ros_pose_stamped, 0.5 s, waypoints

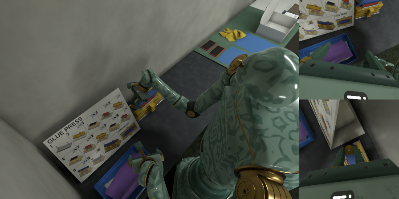R 540 -206 113, 35 35 -87, 71 -70 1, 27. L 400 110 213, 27 -57 -78, -90 -44 1, 110. Base. Camera 315 383 992, 13 -59 -80, -98 -21 0
right_pose: {position: {x: 0.5402, y: -0.2058, z: 0.1131}, orientation: {x: -0.891, y: -0.373, z: -0.239, w: 0.096}}
right_gripper: {position: 0.0271}
left_pose: {position: {x: 0.4003, y: 0.1095, z: 0.2135}, orientation: {x: 0.802, y: -0.498, z: 0.279, w: 0.180}}
left_gripper: {position: 0.1100}
base: {forward: 0.0000, left: 0.0000, turn_left: 0.000}

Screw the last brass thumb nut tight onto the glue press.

right_pose: {position: {x: 0.5391, y: -0.2054, z: 0.1116}, orientation: {x: -0.914, y: -0.315, z: -0.244, w: 0.081}}
right_gripper: {position: 0.0170}
